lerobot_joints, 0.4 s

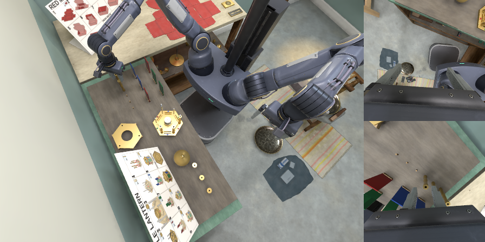R joints 23 30 21 79 -32 73 -25, 516 -340 147, 0 0 -100, 50 -87 0, 34. L joints -26 -20 -21 103 -27 97 3, 266 341 305, 0 0 -100, 0 -100 0, 110. Torso joints 476. Base. Camera 662 223 908, -27 -20 -94, -70 71 5
{"right_j1.pos": 23.2, "right_j2.pos": 30.1, "right_j3.pos": 21.2, "right_j4.pos": 78.8, "right_j5.pos": -31.8, "right_j6.pos": 73.5, "right_j7.pos": -25.4, "right_grip.pos": 31, "left_j1.pos": -26.0, "left_j2.pos": -20.0, "left_j3.pos": -20.9, "left_j4.pos": 102.8, "left_j5.pos": -27.2, "left_j6.pos": 97.5, "left_j7.pos": 3.2, "left_grip.pos": 100, "t1.pos": 475.7, "forward.pos": 0.0, "left.pos": 0.0, "turn_left.pos": 0.0}

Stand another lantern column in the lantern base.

{"right_j1.pos": 24.4, "right_j2.pos": 30.3, "right_j3.pos": 22.1, "right_j4.pos": 78.7, "right_j5.pos": -32.5, "right_j6.pos": 73.4, "right_j7.pos": -25.6, "right_grip.pos": 31, "left_j1.pos": -26.0, "left_j2.pos": -20.0, "left_j3.pos": -20.9, "left_j4.pos": 103.1, "left_j5.pos": -27.2, "left_j6.pos": 97.3, "left_j7.pos": 3.2, "left_grip.pos": 100, "t1.pos": 477.0, "forward.pos": 0.0, "left.pos": -0.2, "turn_left.pos": 0.0}
